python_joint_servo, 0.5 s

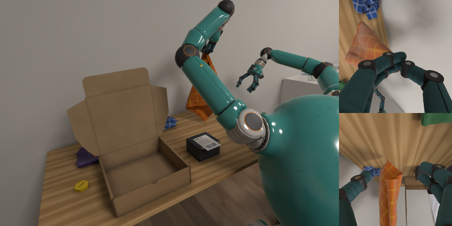R joints 121 73 -64 84 131 -81 -144, 563 -123 1008, -3 65 -76, -99 -11 -5, 80, tips 0 -49 146, 12 48 147, -12 48 147. L joints 167 60 -80 82 -89 105 50, 556 145 1248, 65 11 -75, 76 -9 64, 0, tips 0 4 142, 12 9 141, -12 -1 145. Torso joints 323. Base. Camera -398 628 1362, 89 -25 -39, -30 -95 -9
right.servo_j([2.108, 1.274, -1.116, 1.471, 2.282, -1.407, -2.516])
right.gripper.move(0.080)
right.move_thumb(0.000, -0.049, 0.146)
right.move_index(0.012, 0.048, 0.147)
right.move_middle(-0.012, 0.048, 0.147)
left.servo_j([2.907, 1.049, -1.401, 1.426, -1.550, 1.824, 0.877])
left.gripper.move(0.000)
left.move_thumb(0.000, 0.004, 0.142)
left.move_index(0.012, 0.009, 0.141)
left.move_middle(-0.012, -0.001, 0.145)
torso.move(0.323)
base.move(0.000, 0.000, 0.000)

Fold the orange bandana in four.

right.servo_j([2.057, 1.291, -1.080, 1.470, 2.350, -1.396, -2.563])
left.servo_j([2.978, 1.019, -1.390, 1.380, -1.609, 1.848, 0.884])
left.move_thumb(0.000, -0.014, 0.130)
left.move_index(0.012, 0.017, 0.135)
left.move_middle(-0.012, 0.018, 0.134)
